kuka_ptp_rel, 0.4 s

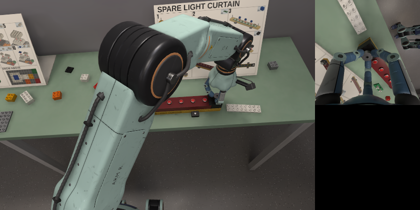R joints 43 34 85 7 55 -163, 398 -384 73, 0 0 -100, -43 90 0, 19, tips 0 -18 146, 14 9 146, -15 10 146. Torso joints 253. Base. Camera -29 -196 722, 53 5 -85, -3 -100 -7

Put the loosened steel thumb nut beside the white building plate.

PTP_REL {A1 0.04, A2 -0.13, A3 -0.11, A4 -0.02, A5 0.31, A6 -1.61}
GRIP(4.3)
SET_thumb({thumb_x 1.0, thumb_y -1.2, thumb_z 0.4})
SET_index({index_x 1.9, index_y 0.0, index_z 1.5})
SET_middle({middle_x -2.3, middle_y 0.0, middle_z 1.3})
